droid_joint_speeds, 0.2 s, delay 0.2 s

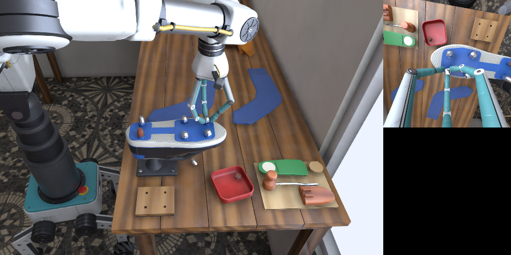R joints -37 134 32 94 -59 71 57, 553 -289 172, 0 1 -100, -86 52 0, 12, tips 0 -12 198, 11 6 198, -10 6 199. Torso joints 275. Base. Camera 386 -862 710, 16 70 -70, 98 -20 1

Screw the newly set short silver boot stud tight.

[0.07, 0.09, -0.15, 0.01, 0.11, -0.09, 1.99, 1.00, 0.000, 0.005, -0.005, -0.006, -0.001, -0.005, 0.004, -0.001, -0.005, -0.001, 0.000, 0.000, 0.00]
